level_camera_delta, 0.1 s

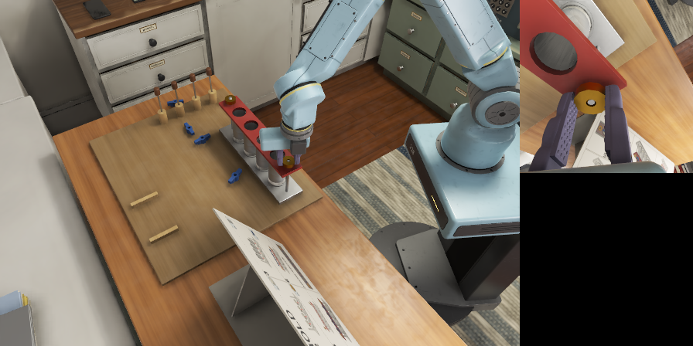R 67 703 635, 0 100 0, 100 0 9, 27. Camera 1703, -1 76 65, 100 2 0

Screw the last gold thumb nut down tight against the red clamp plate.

R499500493499556501491
